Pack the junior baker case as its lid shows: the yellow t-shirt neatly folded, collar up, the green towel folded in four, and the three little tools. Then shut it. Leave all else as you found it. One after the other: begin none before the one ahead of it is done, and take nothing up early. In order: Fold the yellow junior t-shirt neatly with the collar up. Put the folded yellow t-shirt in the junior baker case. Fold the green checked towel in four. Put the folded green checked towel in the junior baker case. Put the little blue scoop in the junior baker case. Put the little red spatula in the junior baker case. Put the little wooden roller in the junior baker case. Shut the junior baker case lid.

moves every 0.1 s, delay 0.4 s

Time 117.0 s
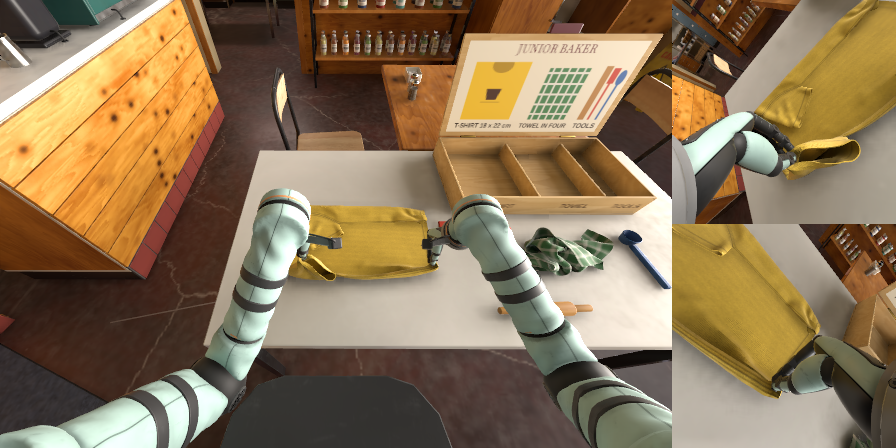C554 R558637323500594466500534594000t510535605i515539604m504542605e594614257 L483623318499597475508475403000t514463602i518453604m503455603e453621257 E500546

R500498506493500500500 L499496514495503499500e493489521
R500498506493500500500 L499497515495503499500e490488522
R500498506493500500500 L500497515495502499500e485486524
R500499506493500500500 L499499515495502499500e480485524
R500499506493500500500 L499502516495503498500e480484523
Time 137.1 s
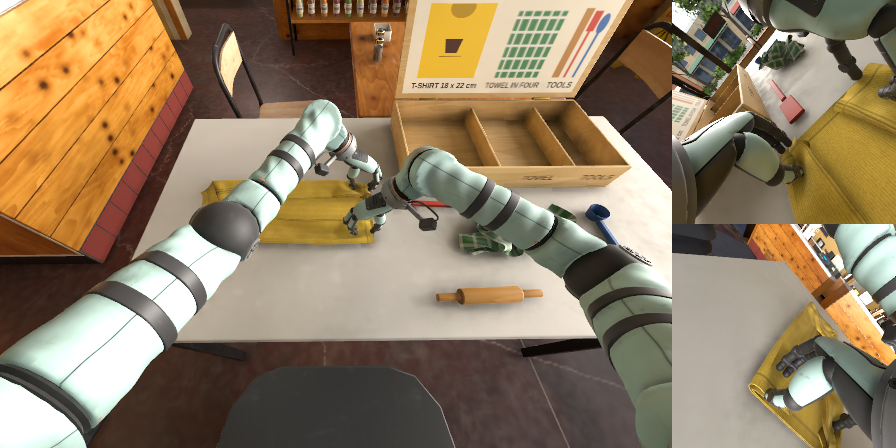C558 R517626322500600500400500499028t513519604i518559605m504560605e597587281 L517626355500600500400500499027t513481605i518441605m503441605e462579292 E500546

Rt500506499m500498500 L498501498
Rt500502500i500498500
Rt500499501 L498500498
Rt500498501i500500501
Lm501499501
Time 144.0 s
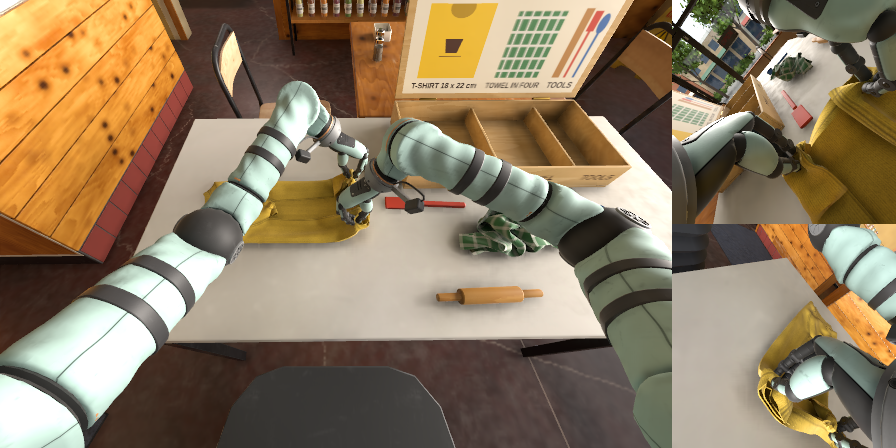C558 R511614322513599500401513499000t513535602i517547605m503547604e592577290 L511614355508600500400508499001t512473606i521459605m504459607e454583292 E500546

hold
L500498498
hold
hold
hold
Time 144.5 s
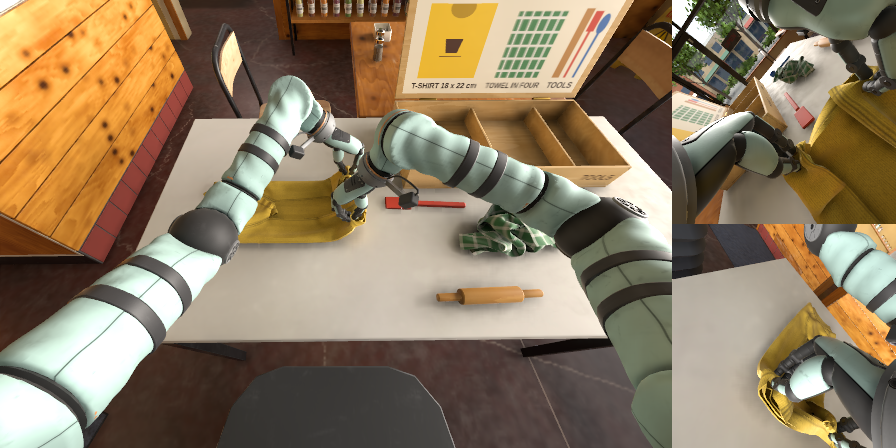C558 R509612322515599500401515499000t513535602i517547605m503547604e589575292 L509612355510600500401510499001t512473606i521459605m504459607e452583292 E500546

L500499499
R500499499 L501499499
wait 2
L499498499
hold
R498497499500500499500 L498496499
R497494499 L496494498500500499500
R495491499500500498500 L495491498
R493490499 L493489498500500499500
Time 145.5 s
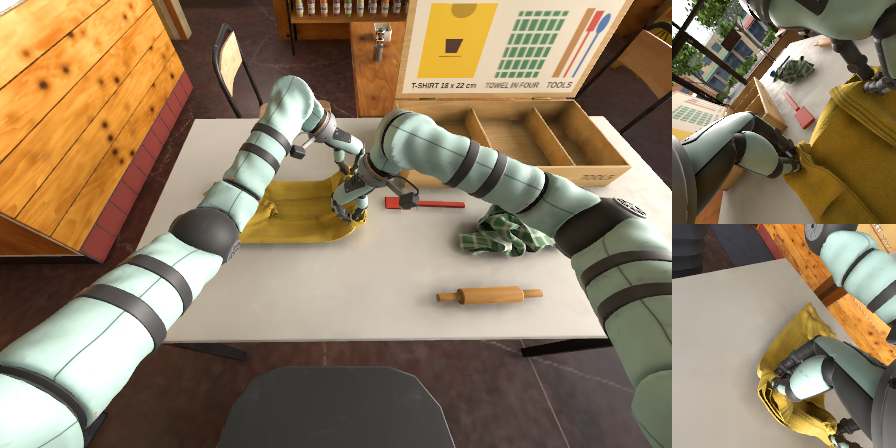C558 R509612322515599500401515499000t513535602i517547605m503547604e589575292 L509612355510600500400510499001t512473606i521459605m504459607e453583292 E500546

R492488499500500498500 L491487499500500498500
R490486499500500497500 L490486499500500497500e489495504
R489485499501500497500 L489485499500500497500e484494505
R487484499501500496500 L487484499500501497500e485494504
R486483499500500496500 L486483499500501497500e488496503
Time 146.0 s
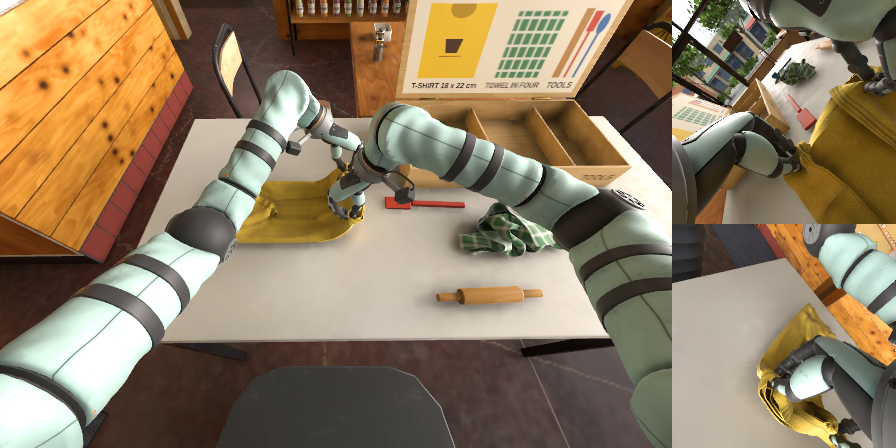C558 R507609322517598500402517499000t513535602i517547605m503547604e587572294 L507609355511599500401511499001t512473606i521459605m504459607e451583292 E500546

R486483499500500496500 L486483499500500496500e489497502
R486485499500500496500 L487485498500500496500e491498501
R486486499500500496500 L486486499500500496500
R487488498500500496500 L487488499500500496500
R489490499501500497500 L489489498500500496500
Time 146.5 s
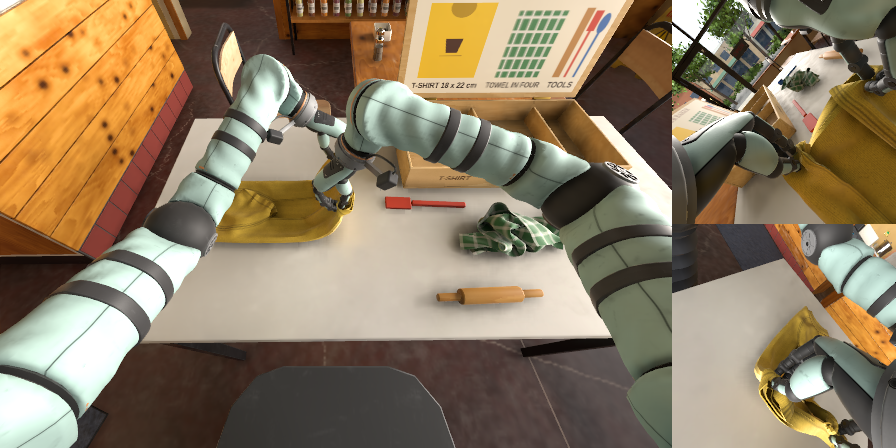C558 R501601322524597500403524499000t513535602i517547605m503547604e580564299 L501601355516599500401516499001t512473606i521459605m504459607e444581293 E500546

R491491499501500497500 L491491498500500497500
R493493499 L493493499500500498500
R494494499500500498500 L494494499500500498500
R495495499 L495495499500500498500
R497496499500500499500 L496497499
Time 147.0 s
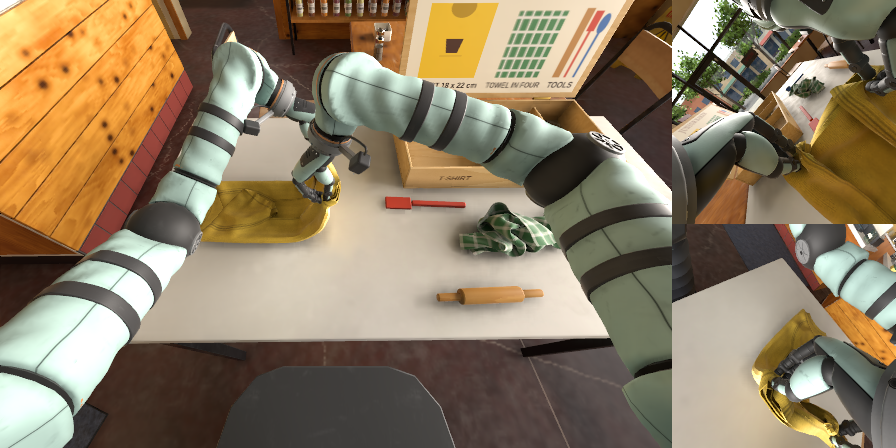C558 R494595322531595501405531499000t513535602i517547605m503547604e571557302 L495594355524597500403524499001t512473606i521459605m504459607e438582293 E500546

L499498498
hold
R500499499
hold
hold
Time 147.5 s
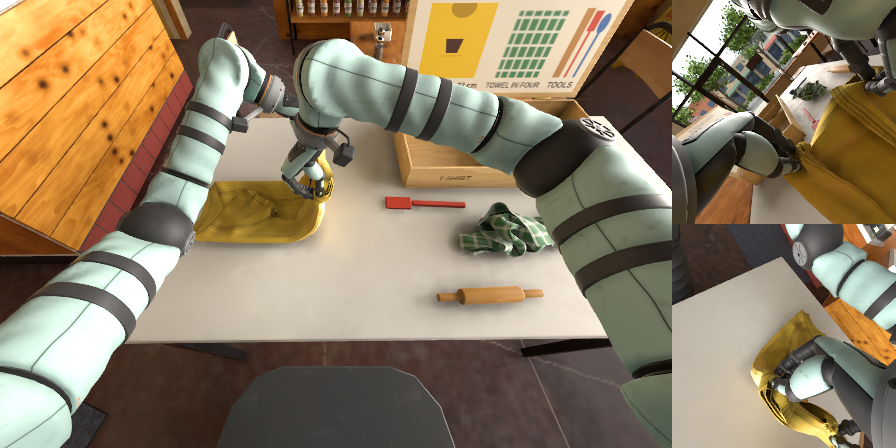C558 R491592322535594500406535499000t513535602i517547605m503547604e567554303 L491592355527596501404527499001t512473606i521459605m504459607e436582293 E500546

L500498499
L501498499
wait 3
B500503500
B500513500
B501527500
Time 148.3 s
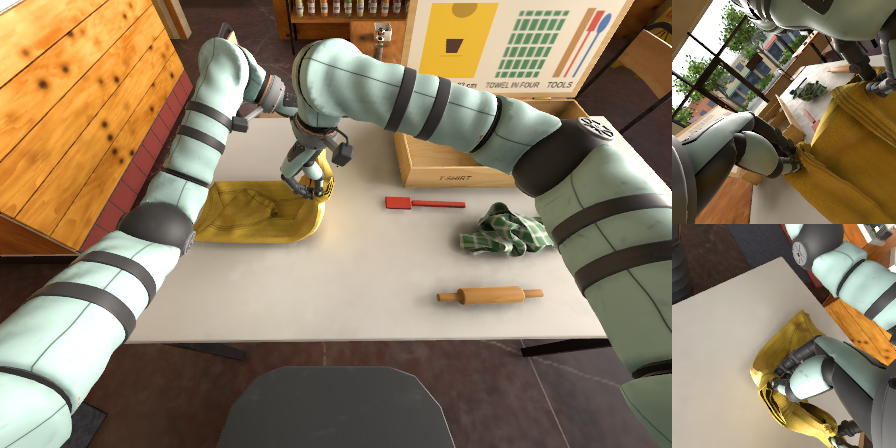C558 R491592322535594500406535499000t513535602i517547605m503547604e566554303 L492592355527596500404527499001t512473606i521459605m504459607e436582293 E500546

B502540500
B502550500
B501556500
R500498498 B501558500
B502557500
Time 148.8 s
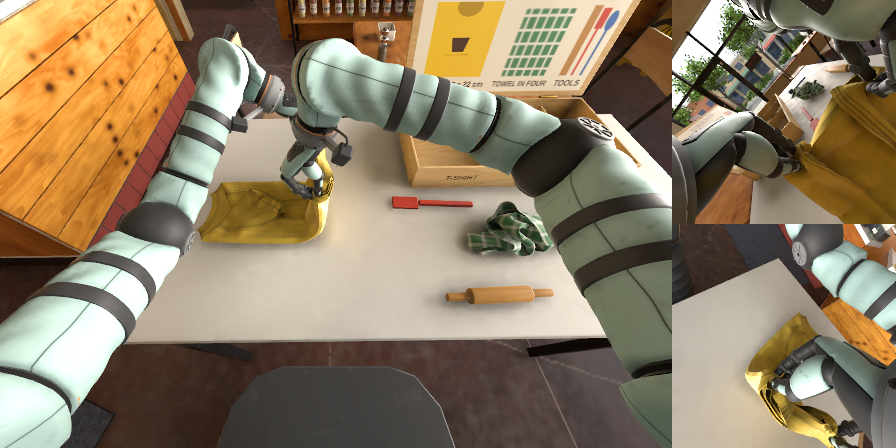C558 R490592322534594500406534499000t513535602i517547605m503547604e566554303 L491592355527596501404527499001t512473606i521459605m504459607e435582293 E500546

B502553500
B501545500
B501533500
B501519500
hold
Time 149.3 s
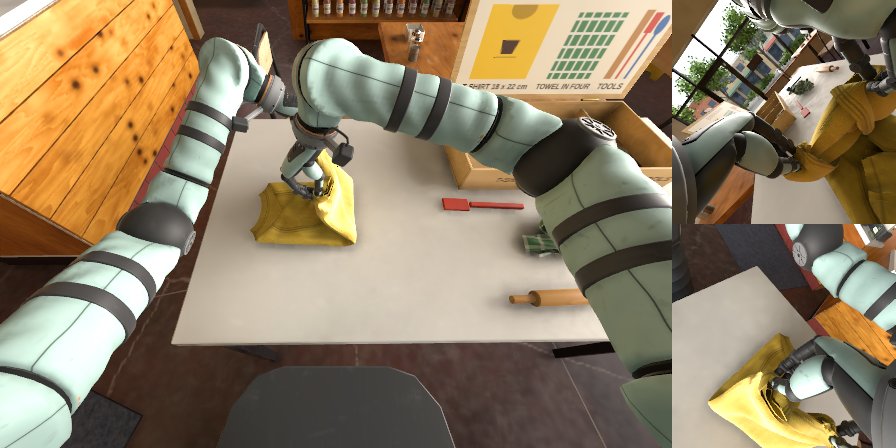C558 R491592322535594500406535499000t513535602i517547605m503547604e570554303 L492592355528596501404528499001t512473606i521459605m504459607e439582293 E500546

hold
hold
hold
hold
hold
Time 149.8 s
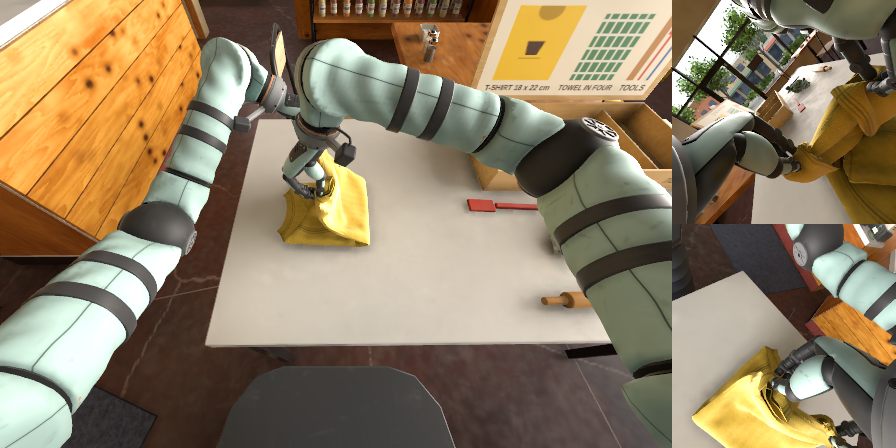C558 R492592322535594500406535499000t513535602i517547605m503547604e568554303 L493592355528596500404528499001t512473606i521459605m504459607e437582293 E500546

hold
hold
hold
hold
R498500499500500499500 L498500498500500499500
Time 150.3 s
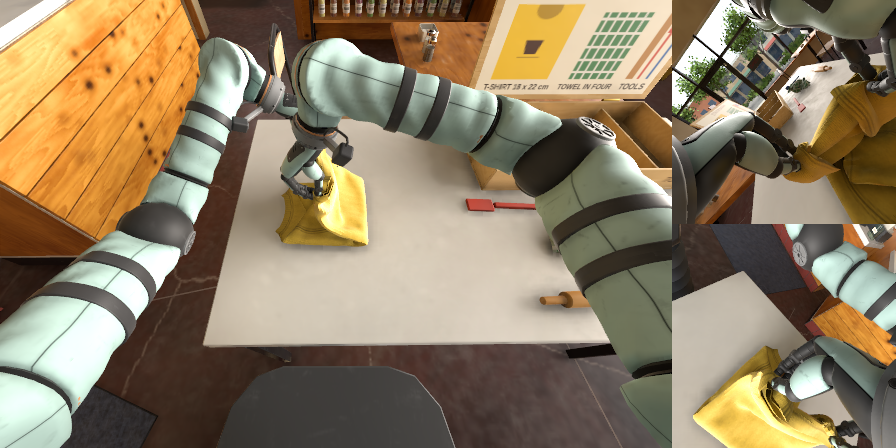C558 R491592322535594500406535499000t513535602i517547605m503547604e567554303 L492592355528596500404528499001t512473606i521459605m504459607e436582293 E500546

R496502499500500498500 L496502498500500498500
R495503499500500497500 L494503499500500497500
R494504499500500496500 L494504499500500497500
R493505499501500495500 L493505499500500497500
R493506499501500495500 L492507498500500496500
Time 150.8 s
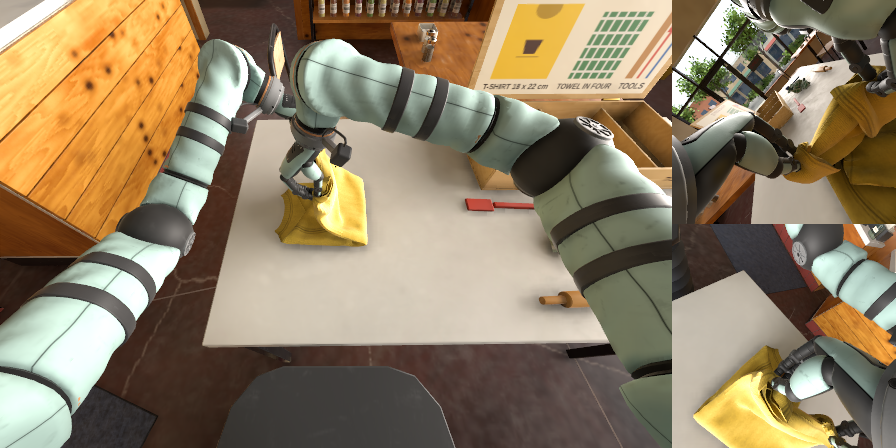C558 R490593322536593500407536499000t513535602i517547605m503547604e566554303 L491593355528596500404528499001t512473606i521459605m504459607e435582293 E500546

R491508499500500494500 L491509498500500495500
R490510499500500493500 L490510499500500494500
R490512499501500493500 L489512499500500494500
R490514499501500492500 L490513498500500494500
R491515499500500492500 L491514498500500493500
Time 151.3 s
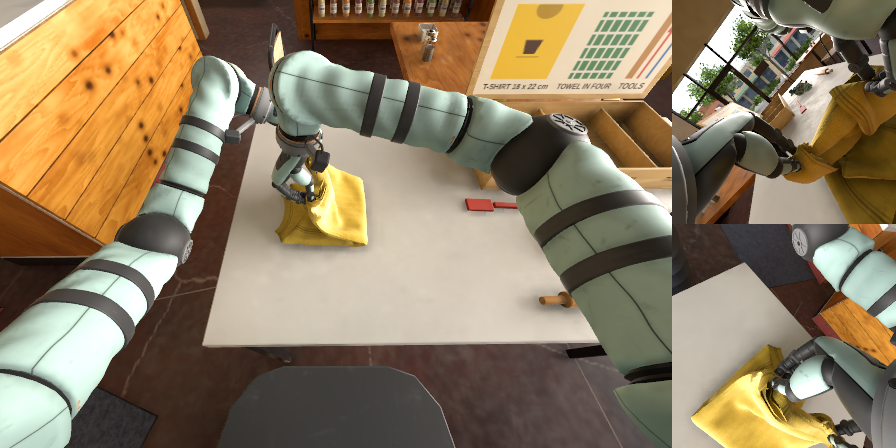C558 R487596322544590500410544499000t513535602i517547605m503547604e559553303 L487596355535594500406535499001t512473606i521459605m504459607e434585291 E500546

R492515499500500492500 L491515499500500493500
R492516499501500491500 L492516499500500494500
R492516499501500491500 L493516499500500494500
R493516499501500493500 L493515498500500495500
R495515499501499494500 L494514498501500495500
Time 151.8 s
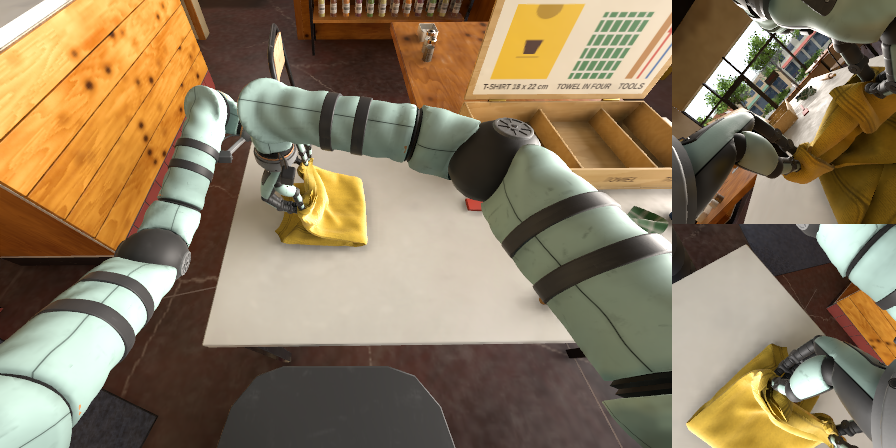C558 R482605322557582500418557499000t513535602i517547605m503547604e546553302 L482604355547588500412547499001t512473606i521459605m504459607e432590287 E500546

R496513499500499494500 L496512499501500496500
R497512499500500495500 L497511499500499497500
R498510499501500496500 L497509499500499497500
R499508499501500496500 L498508499500500497500
R499506498500500497500e485500492 L499506498500500498500
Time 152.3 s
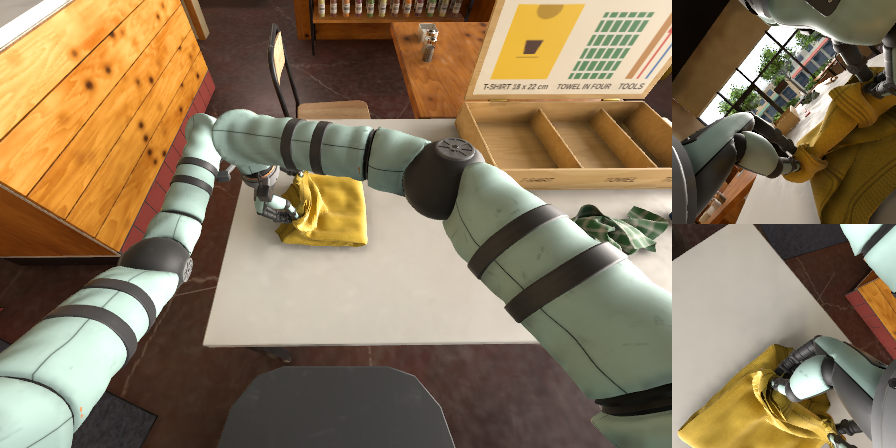C558 R478614322569572501428569499000t513535602i517547605m503547604e533557297 L478614355556583500417556500001t512473606i521459605m504459607e432593285 E500546

R500505498500500498500e487499494 L500504498500500499500
R500502499e492500496
R501499499501500500500 L501499499
hold
L501498498
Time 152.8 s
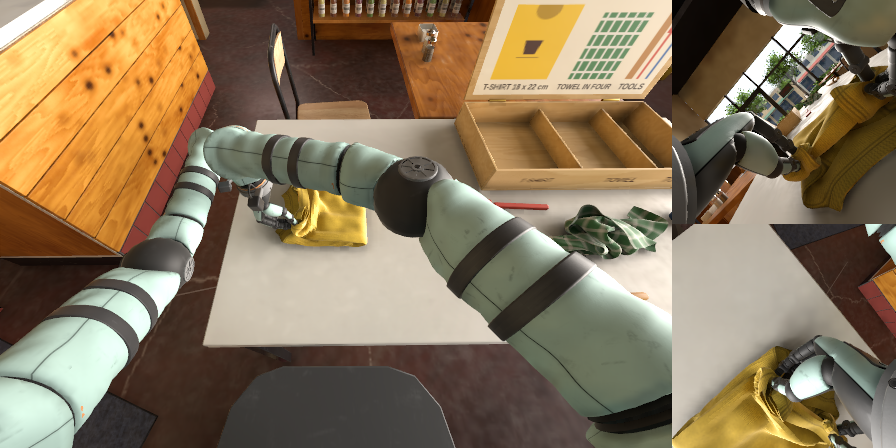C558 R477620322575567500433575499000t513535602i517547605m503547604e524559293 L477619355561579501421561499001t512473606i521459605m504459607e432594285 E500546

hold
hold
hold
hold
hold
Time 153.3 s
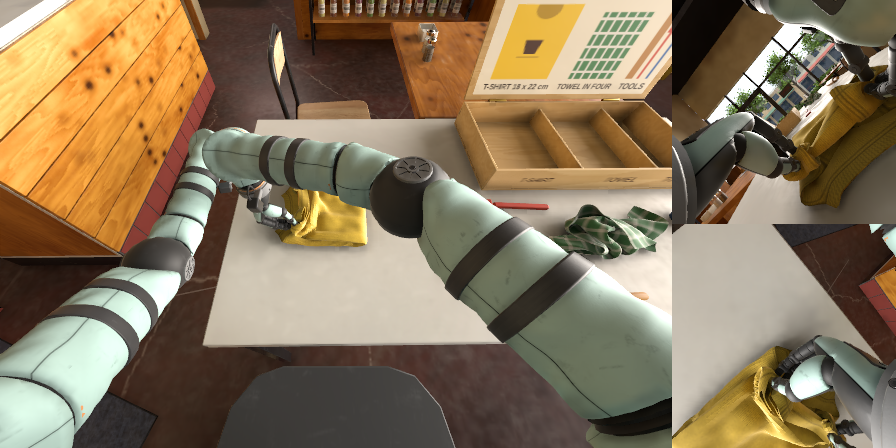C558 R476620323575566501434575500000t513535602i517547605m503547604e523558292 L477620355561579501421561499001t512473606i521459605m504459607e433593285 E500546

R502499498
hold
R502498499
L501498498500500499500
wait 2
R500498498 L499498499
R499499498 L498498499501500501500
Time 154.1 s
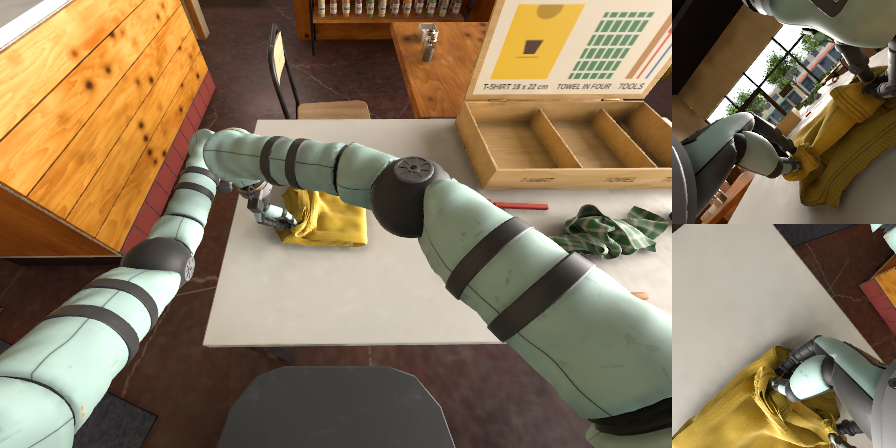C558 R477620323575566501434575500000t513535602i517547605m503547604e523558292 L477620355561579501421561499001t512473606i521459605m504459607e433593285 E500546

R498499498500500501500e496498498 L498498498501500502500
R498499497500500502500e497497499 L497499498500500502500
R497499498500499503500e498499499 L496500499
R497499498 L496499499500500501500
R498500497500500502500 L497499498500500502500
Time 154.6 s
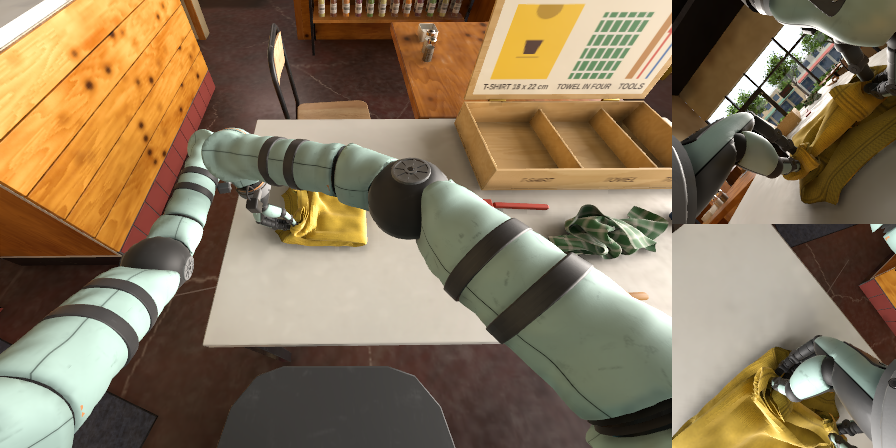C558 R476620322575566501434575500000t513535602i517547605m503547604e522558292 L476620355561579501421561499001t512473606i521459605m504459607e432593285 E500546

R499499498 L498498498
hold
hold
hold
Rt501506498i500495498m500499500 Lt502482494i496507497m500506496
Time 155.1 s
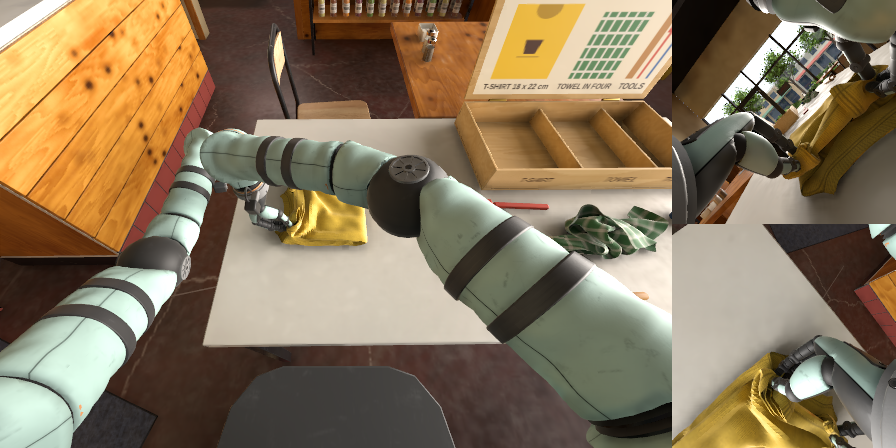C558 R474621322572569501431572499000t513535602i517547605m503547604e522557292 L474620355559581501419559499001t512473606i521459605m504459607e431593285 E500546

Rt500498500i500501499m500505501 Lt501492497i497499499m499496498
Rt500488502i501509501m500510502 Lt501503499i499488501m499486499
Rt500485502i501511501m500511501 Lt501508499i500485500m500484499
Lt501510500i499483500m500487499
Lt500506500i499491500
Li499497500m500498500
hold
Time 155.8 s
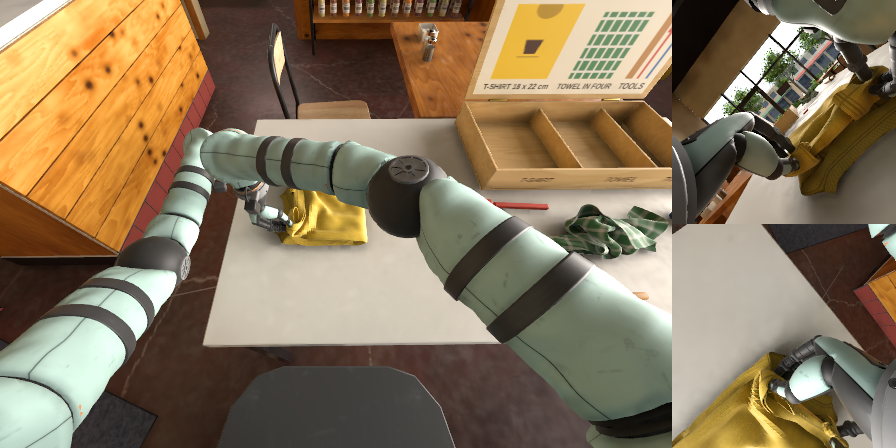C558 R474621322572569501431572499010t513530604i518552605m503553605e522557292 L474620355559581501419559499008t512473604i519453606m503450606e431593285 E500546

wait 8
R499497498500500502500 L498497498500500502500
R497496498500500504500 L495496498500500503500
R496495498500500506500 L493495498500500504500
R495494498500500508500 L493493499501500506500
R496492498500500509500e511494507 L493491499500500507500
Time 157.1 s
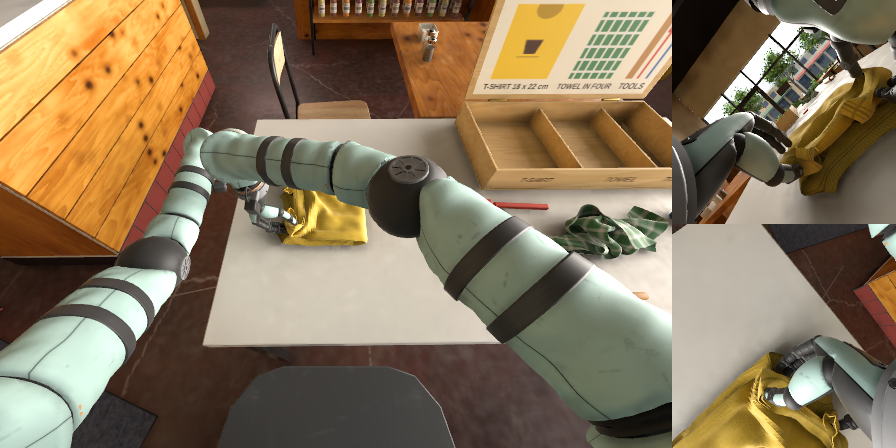C558 R474621322572569501431572499026t513520605i518558606m503558605e522557292 L474620355559581501419559499026t513480604i518441606m503441605e431593285 E500546

R496490498500501510500 L494489498500500508500
R498488497500501512500 L496487498500500509500
R501486496501502513500 L498485499500500510500
R504483497501502514500 L499482499500500510500
R504480496500502514500 L500481499500500510500
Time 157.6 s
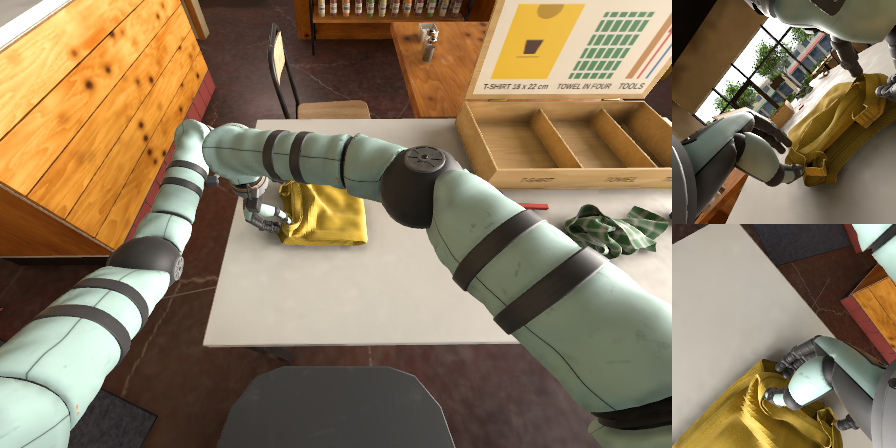C558 R470619321563577501423563499026t513520605i518558606m503558605e526555295 L470618355551586501414551499026t513480604i518441606m503441605e428592285 E500546

R504479495500502512500 L500481499500500509500
R504481495501502511500 L500482499500500508500
R504483496501502509500 L501483499500501507500
R504485497500502508500 L501485499500501506500
R504487497500501506500 L501488499500500505500
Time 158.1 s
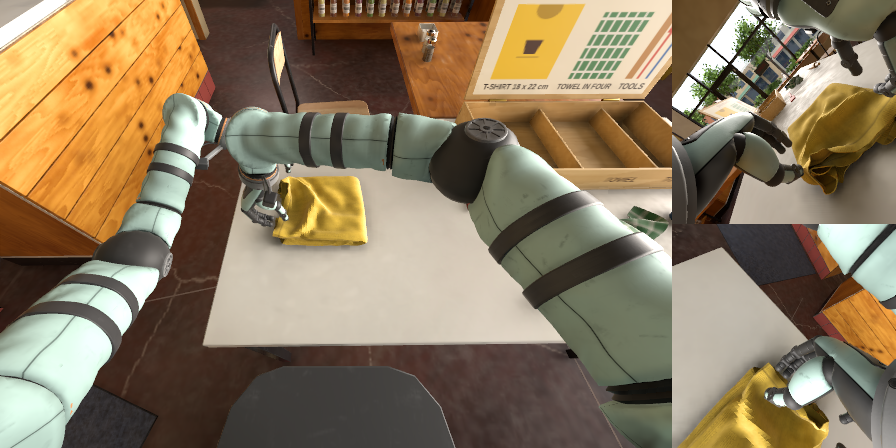C558 R469612320542591500409542502026t513520605i518558606m503558605e542552301 L467611355534594501406534499026t513480604i518441606m503441605e425589286 E500546

R504489497500501504500 L501490499500500504500
L501494499
R501497499500500501500
hold
hold
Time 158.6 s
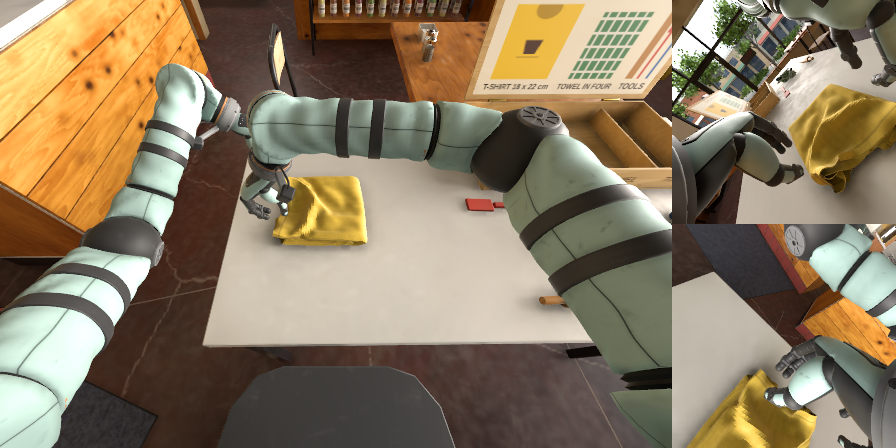C558 R471603319527596501404527506026t513520605i518558606m503558605e553550303 L467603355521598500402521499026t513480604i518441606m503441605e423584289 E500546

R503499499500503500500t500498500i500502500m500502500 L500497499500499500500t500502500i500498500m500498500
R505498499500505501500t500496500i500504500m500504500 L500497499500499501500t500504500i500496500m500496500
R505497499501505502500 L500497499
R506497499501506501500 L500497500500499501500
R506498499500506501500
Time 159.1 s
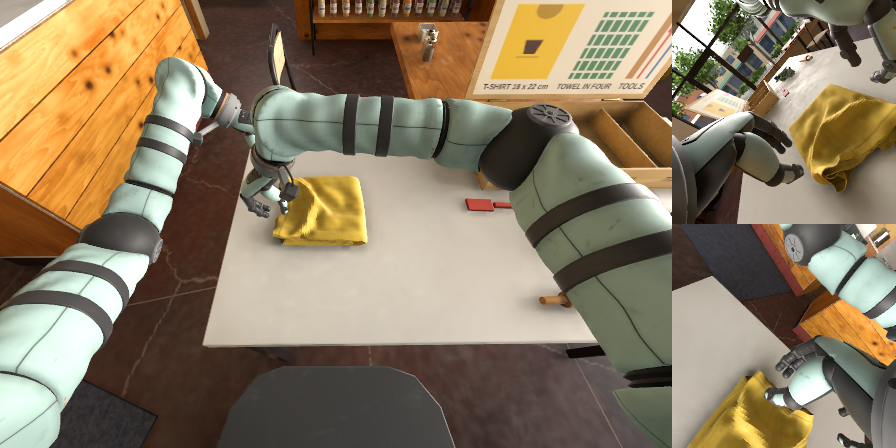C558 R471602318524597500403524506026t513520605i518558606m503558605e554550303 L467602355520598500402520499026t513480604i518441606m503441605e423583289 E500546

R505497499501506502500 L499498499500499502500
R506497499501507502500 L499498500500498502500
R507497499501508502500 L499497500
R507497499501509502500 L499497500500499502500
R507497500501510501500 L499497500500498502500
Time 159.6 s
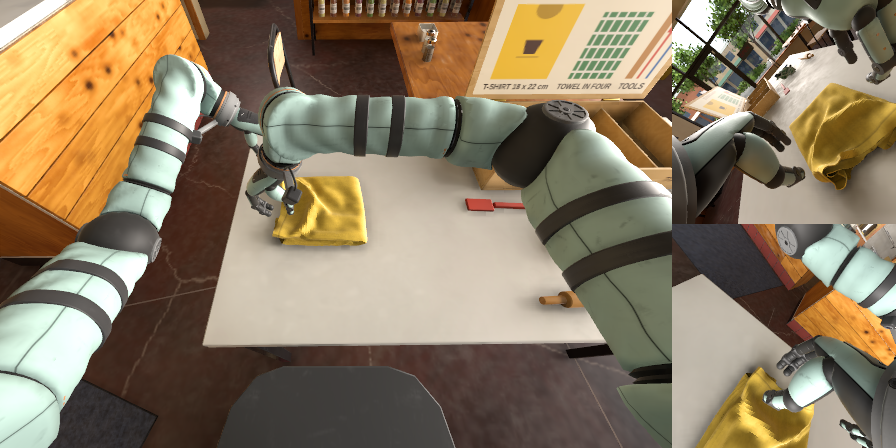C558 R473602318522597499404522516033t513517605i518562606m503562605e558549304 L466602356518598500402518498034t512484604i518437606m503437605e423583289 E500546

R508498500501510502500 L499498500500498502500
R508497499502511503500 L499498501500498502500
R508497499502512503500 L499497501500498503500
R509497500501513502500 L498497501500498503500
R509498500501513502500 L498497501500498502500
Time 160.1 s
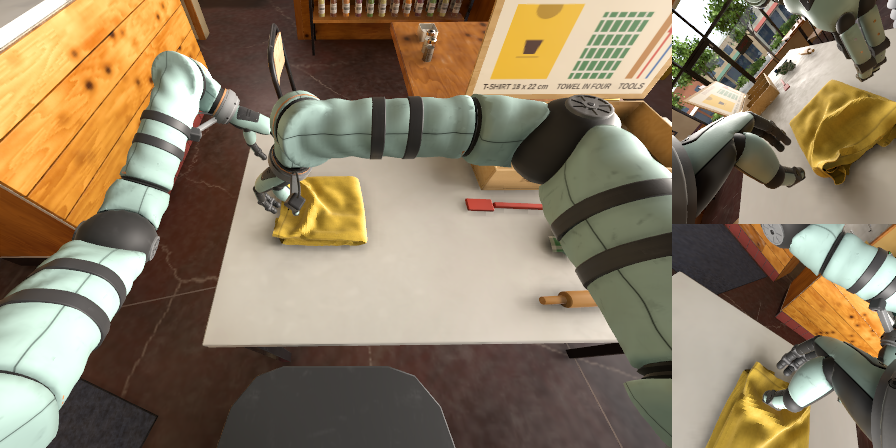C558 R476601319519598497407519532033t513517605i518562606m503562605e563548304 L465601357515599500401515495034t512484604i518437606m503437605e422582290 E500546

R508498500502514503500 L498497501500498503500
R507497500502515503500 L499498502500497503500
R508497501502516503500 L499498502500497503500
R507498501502517504500 L499498502500498503500
R506498501503517504500 L499498502500497503500
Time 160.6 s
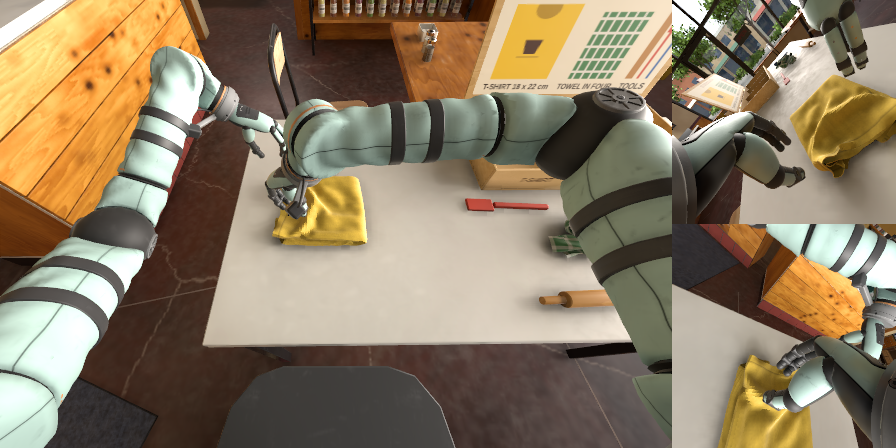C558 R481600319513599496417513554033t513517605i518562606m503562605e568546303 L464601358511599500401511491034t512484604i518437606m503437605e422581290 E500546

R505498501503517503500 L499498502500497504500
R504498501502517503500 L499498502500497504500
R503499502502518503500 L499498502500497503500
R501499502501518502500 L499498503500497502500
R500499503501517501500 L499498503500496501500
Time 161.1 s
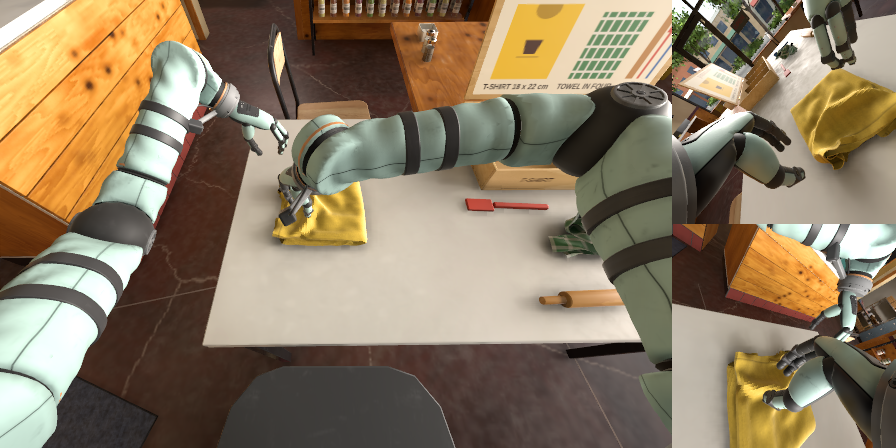C558 R484600320505600498437505577033t513517605i518562606m503562605e571544303 L463601360505600500401505486034t512484604i518437606m503437605e422579291 E500546

R501499505501516500500 L499499502501496500500
R500500506500516500500 L499499502501496500500
R500500507500516500500 L499499503500496500500
R500501509500516499500 L500500503500496500500
R500501510500515500500 L500500502500497500500
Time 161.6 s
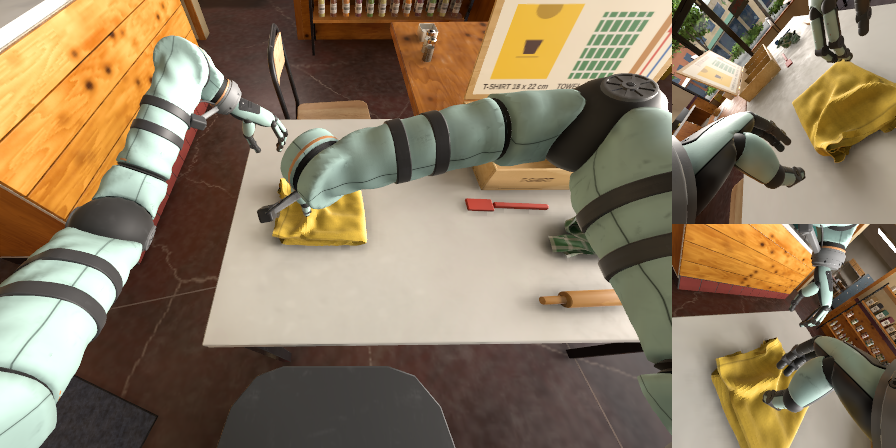C558 R485600322500600500466500594033t513517605i518562606m503562605e567542303 L461601362500600500402500479034t512484604i518437606m503437605e423578292 E500546

R499500510501514500500 L500500502500497500500
R499500510501513500500 L500500502500496500500
R500501510500513500500 L500500502501497500500
R499501510500512500500 L500500502501497500500
R499501510501511500500 L500500502500497500500
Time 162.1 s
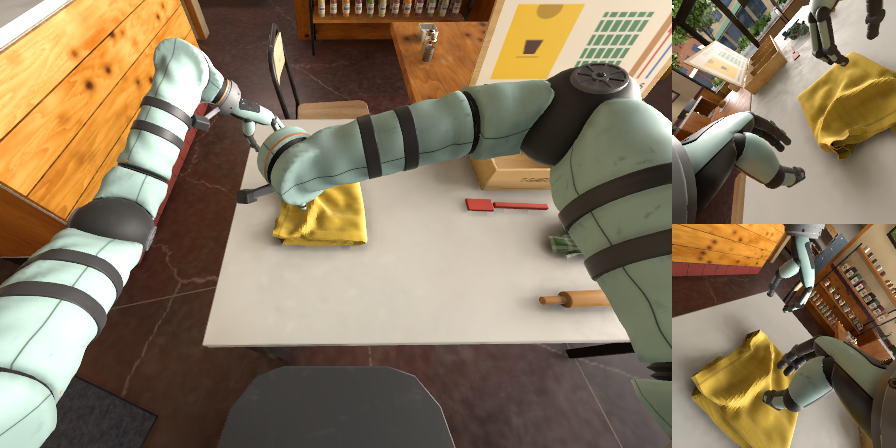C558 R484601327500600499496501600033t513517605i518562606m503562605e559540304 L461602364500600500404500472034t512484604i518437606m503437605e423578292 E500546

R499501509501511500500 L500500501500498500500
R499501508500510500500 L501500501500498500500
R499500508500509500500 L501500501500497500500
R498500507501508500500 L500499501
R498500507501507500500 L500499500500498501500
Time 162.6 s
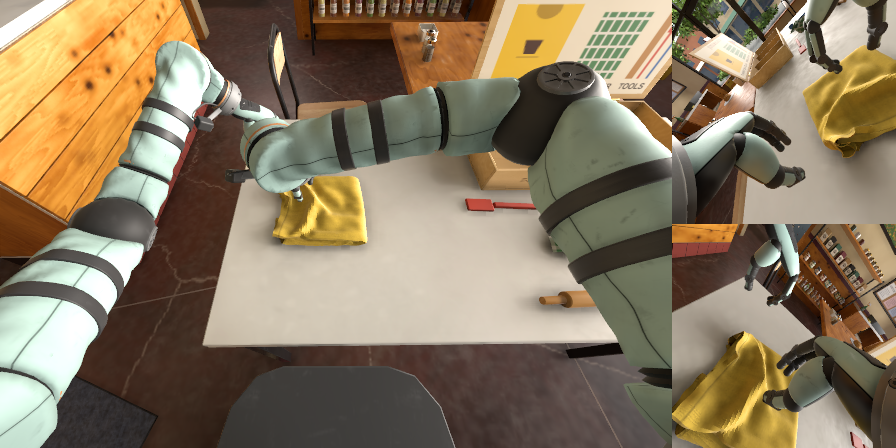C558 R483603334500600499520501598033t513517605i518562606m503562605e551540303 L460603366500600500406500467034t512484604i518437606m503437605e424578292 E500546

R499500506500507500500 L501500500
R499500506500506500500 L501500500501499500500
R499500505501505500500 L501499500501499500500
R499500505501505500500 L500499500500498500500
R499500504500505500500 L501499500
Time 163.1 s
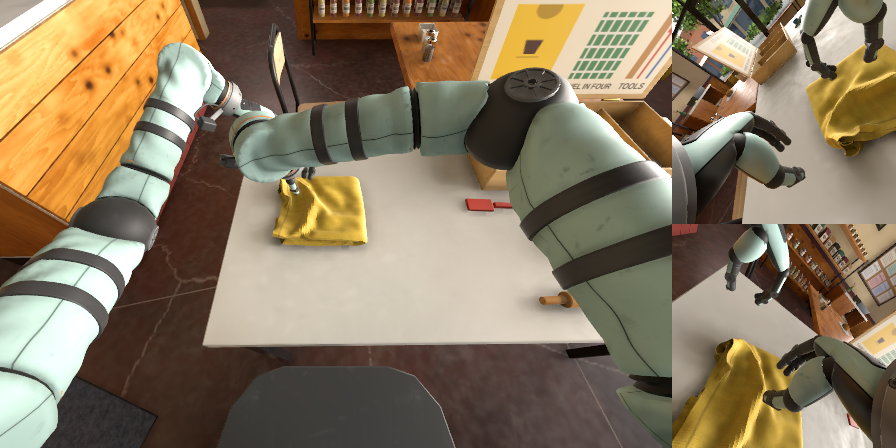C558 R482604339500600499536500593033t513517605i518562606m503562605e545541302 L460604367500600500407500463034t512484604i518437606m503437605e424578292 E500546

R500500504500505501500 L501499500500499500500
hold
R501499500501501500500
R501498499
hold
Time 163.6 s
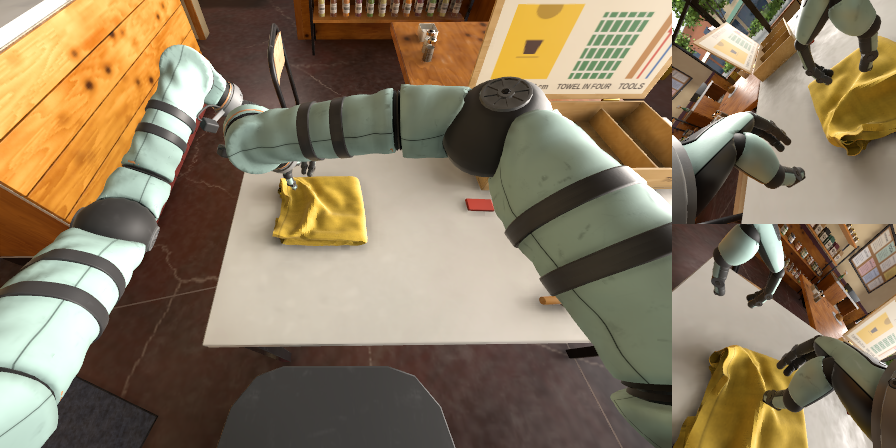C558 R481605342501600499546500589033t513517605i518562606m503562605e540542301 L460604368500600500408500460034t512484604i518437606m503437605e424578292 E500546

hold
hold
B499503495
B495509482
B492516469
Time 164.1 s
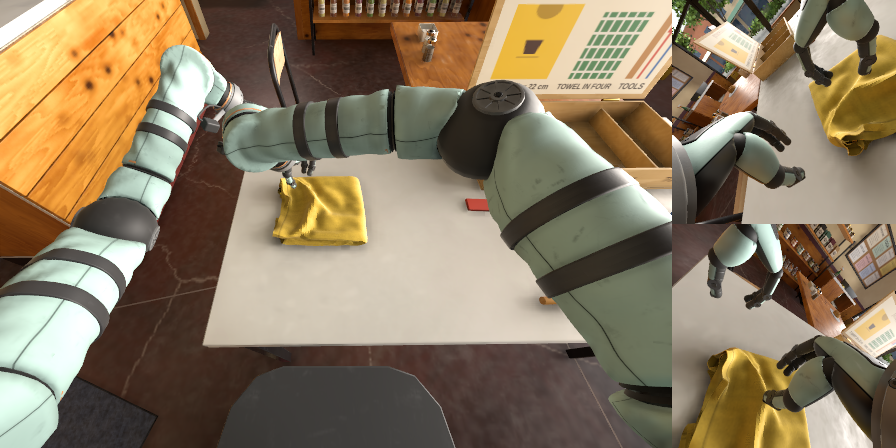C558 R481605343500600500549500587033t513517605i518562606m503562605e539542300 L460605369500600500408500460034t512484604i518437606m503437605e424578292 E500546

B491518466
B493513475
hold
B499502497
B500501497
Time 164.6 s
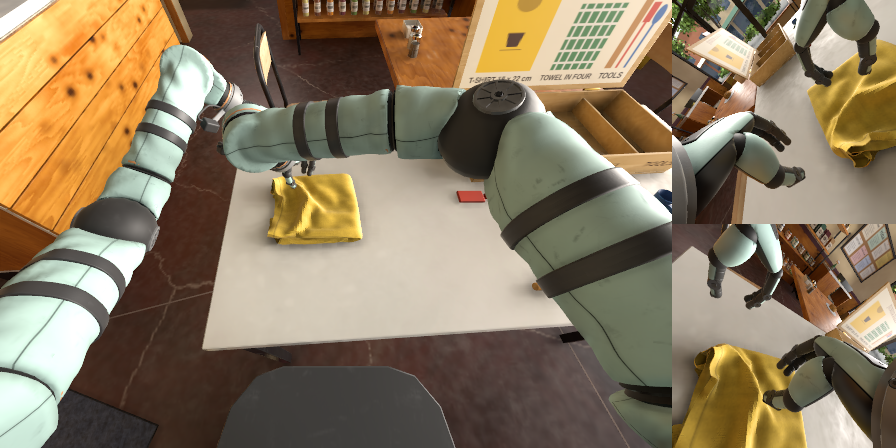C559 R480605343500600500549500587033t513517605i518562606m503562605e538542301 L460604368500600500408500460034t512484604i518437606m503437605e423578291 E500546

B499502496
B498503495
B498504494
R500498498 B498504492
B498505490
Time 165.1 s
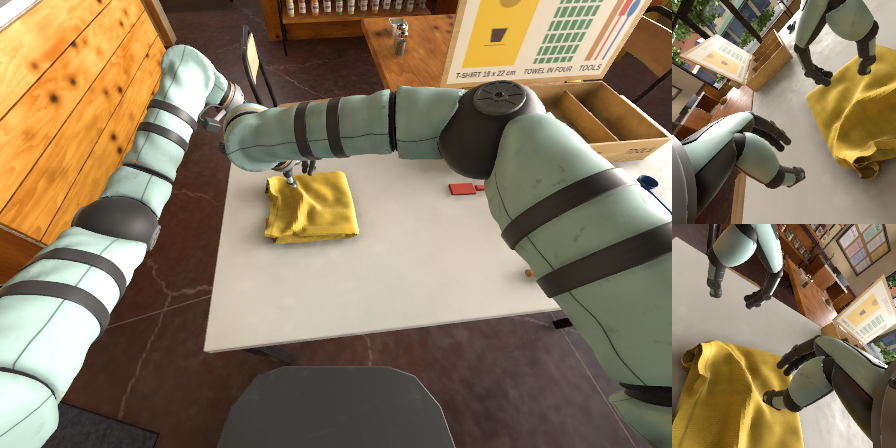C559 R481605343500600500549500587033t513517605i518562606m503562605e539542300 L460605368500600500408500460034t512484604i518437606m503437605e424578292 E500546

B497505489
B497506488
B497507487
B496507486
B495508485
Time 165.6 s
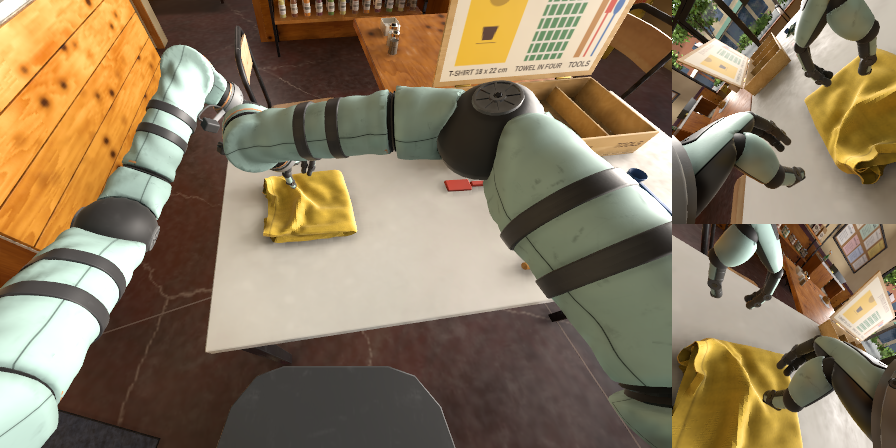C558 R481605343500600500549500587033t513517605i518562606m503562605e539542301 L460605369500600500408500460034t512484604i518437606m503437605e424578292 E500546

B496508484
B496508484
B495509484
B495509483
B496509483
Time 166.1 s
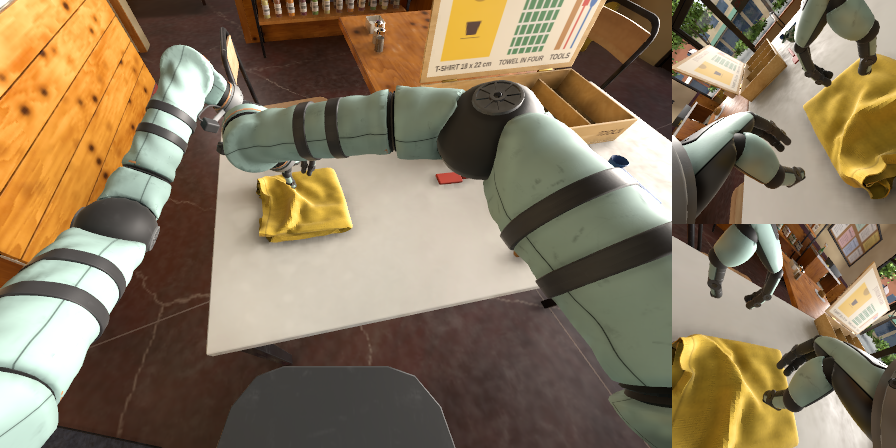C558 R481605343500600500549500587033t513517605i518562606m503562605e539542301 L460605368500600500408500460034t512484604i518437606m503437605e424578292 E500546

B496509483
B495509482
B495509483
B496508483
B496508484
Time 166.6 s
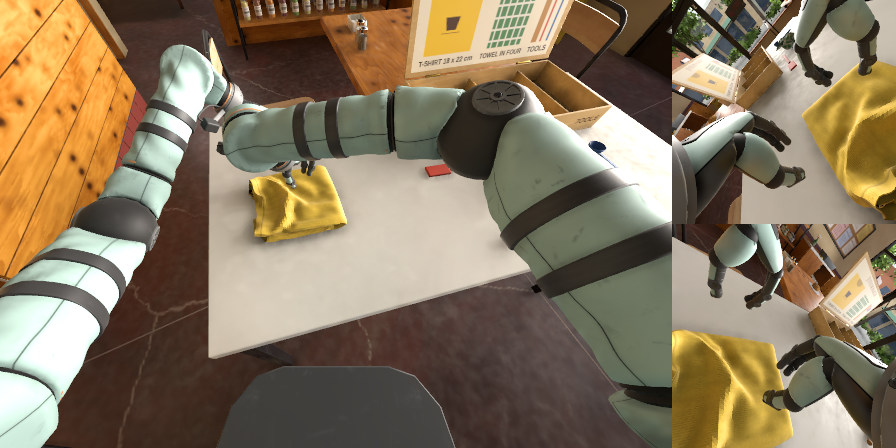C558 R481605343500600500549500587033t513517605i518562606m503562605e539542301 L460604369500600500408500460034t512484604i518437606m503437605e424578292 E500546

B496508485
B496508485
B496508485
B496507486
B497506488
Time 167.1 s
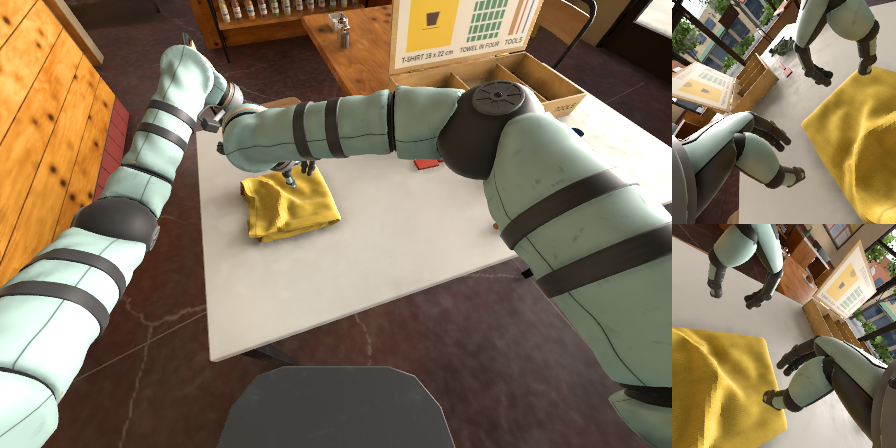C558 R481605343500600500549500587033t513517605i518562606m503562605e539542301 L460605369500600500408500460034t512484604i518437606m503437605e424578292 E500546

B497505489
B497505490
B498505492
B498504493
B498503494
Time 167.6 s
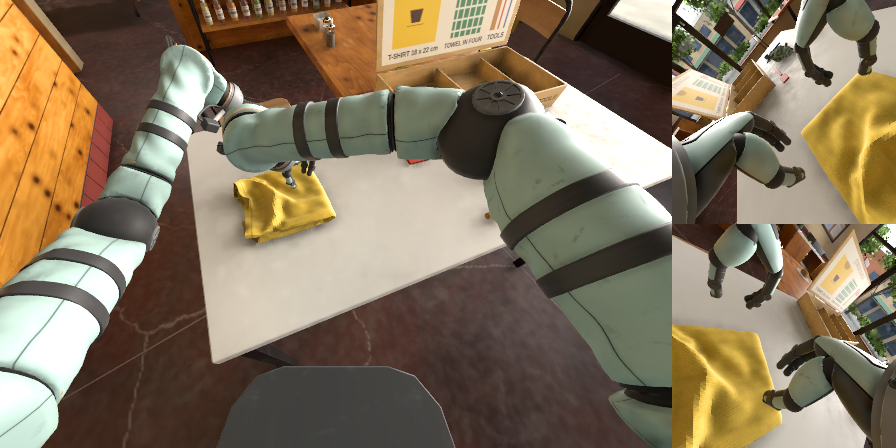C558 R481605343500600500549500587033t513517605i518562606m503562605e539542301 L460604369500600500408500460034t512484604i518437606m503437605e424578292 E500546

B499502496
B499501497
hold
hold
hold
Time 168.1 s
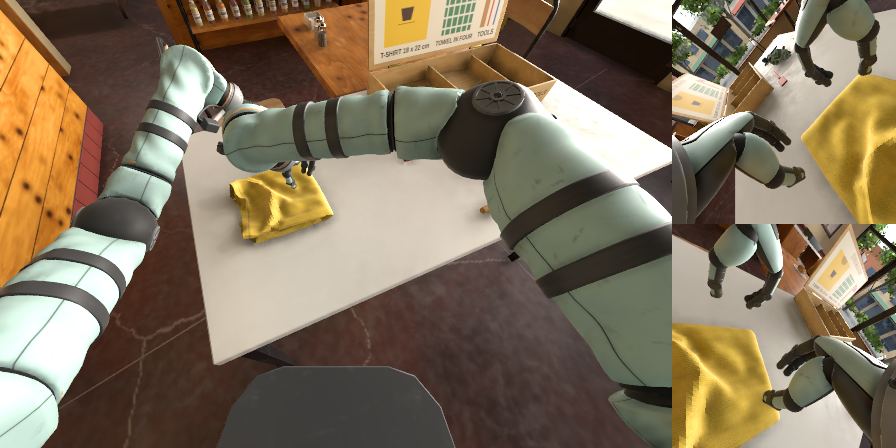C558 R481605343500600500549500587033t513517605i518562606m503562605e539542301 L460605369500600500408500460034t512484604i518437606m503437605e425578292 E500546

hold
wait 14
R504499498500501500500 L505499498
R507501497500502500500t500497500i500502500m500502500 L509500498500501500500t500501500i500499500m500499500
R509502497500502500500 L511500498500502500500
R509502496500503500500m500502500 L513501499500502500500
